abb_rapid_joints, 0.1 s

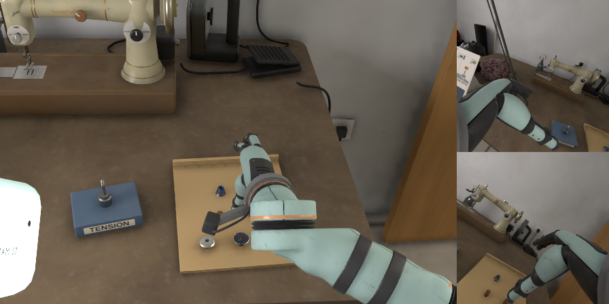R joints 22 83 1 136 47 -70 98, 542 -307 952, 57 13 -81, 82 -17 54, 81, tips 13 -10 103, 18 89 104, 3 90 105. L joints 104 67 -45 140 104 -121 -165, 478 80 1089, 48 -67 -57, -77 -64 10, 81, tips 13 10 103, 18 -89 104, 3 -89 105. Torso joints 131. Base. Camera -40 -180 1511, 75 -14 -65, -15 -99 4
T_ROB_R: MoveAbsJ [22.5,83.5,1.0,136.4,47.3,-69.7,98.0], vmax, fine, tool0;
T_ROB_R: g_MoveTo 80.6;
T_ROB_R: Set_thumb [12.6,-10.4,103.3];
T_ROB_R: Set_index [17.8,89.0,104.3];
T_ROB_R: Set_middle [3.4,89.6,105.3];
T_ROB_L: MoveAbsJ [104.5,66.7,-44.7,139.7,104.1,-121.2,-164.9], vmax, fine, tool0;
T_ROB_L: g_MoveTo 80.6;
T_ROB_L: Set_thumb [12.7,10.3,103.3];
T_ROB_L: Set_index [17.8,-89.0,104.3];
T_ROB_L: Set_middle [3.4,-89.5,105.3];
Set_torso [130.9];
Set_base [0.0,0.0,0.0];

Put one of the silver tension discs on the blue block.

T_ROB_R: MoveAbsJ [25.8,82.5,-8.6,136.7,38.9,-65.1,90.3], vmax, fine, tool0;
T_ROB_R: Set_thumb [12.6,-10.3,103.3];
T_ROB_L: MoveAbsJ [104.6,66.7,-44.6,139.7,104.2,-121.2,-165.0], vmax, fine, tool0;
Set_base [0.2,0.1,0.0];
